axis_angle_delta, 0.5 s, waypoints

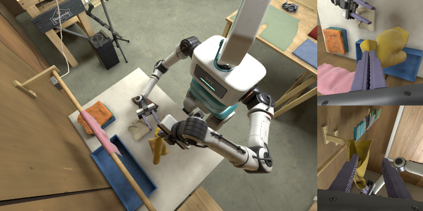R 472 -53 222, 20 92 34, -98 22 0, 50. L 509 65 476, 17 -39 -90, -19 89 -42, 2. Base. Camera 611 214 1152, -24 -35 -91, -78 62 -4

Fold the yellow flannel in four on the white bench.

right position: 0.1 1.8 1.0; rotation: 0.97 -0.23 0.01 4.8
left position: 0.2 -0.5 2.7; rotation: 0.01 -0.02 -1.00 11.7; gripper: 0.5
base: 0.0 0.0 0.0
